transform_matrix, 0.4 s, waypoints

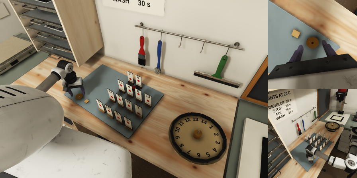R 657 341 54, 0 0 -100, -45 89 0, 66. Base. Camera 119 -261 844, 63 25 -74, 31 -95 -5
matrix: -0.893 -0.450 0.003 0.657 -0.450 0.893 0.003 0.341 -0.004 0.002 -1.000 0.054; gripper: 0.066
base: 0.000 0.000 0.000

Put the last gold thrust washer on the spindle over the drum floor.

matrix: -0.893 -0.450 0.003 0.659 -0.450 0.893 0.005 0.343 -0.005 0.003 -1.000 0.031
